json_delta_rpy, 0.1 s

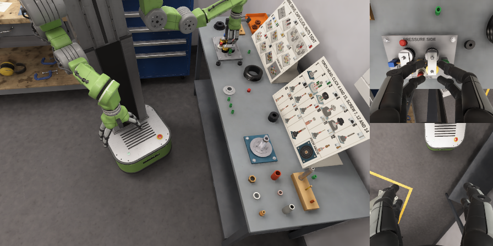R 430 -160 974, 0 0 -100, 0 100 0, 126, tips 18 -74 147, 18 74 147, -18 74 147, -18 -74 147. L 142 657 895, 0 0 -100, 88 -48 0, 24, tips 18 20 147, 18 -20 147, -18 -20 147, -18 21 147. Base. Camera 950 -231 1761, -45 32 -83, 56 83 2

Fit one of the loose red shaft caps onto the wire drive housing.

{"left": {"position": {"x": -1.5, "y": 4.5, "z": 5.0}, "rotation": {"roll": 0.1, "pitch": 0.0, "yaw": -7.4}, "grip": 0.20}}
